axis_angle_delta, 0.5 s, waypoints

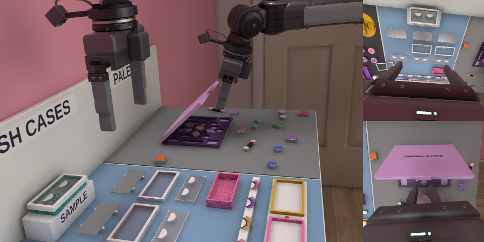R 403 -213 87, 29 2 -96, 8 -100 1, 29. L 469 201 208, 0 0 -100, 0 -100 0, 110. Base. Camera 212 715 391, 29 -89 -35, -96 -29 -7

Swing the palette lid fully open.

right position: 0.8 0.0 1.1; rotation: 0.07 -0.52 -0.85 5.0
left position: 0.0 0.0 0.0
base: 0.0 0.0 0.0
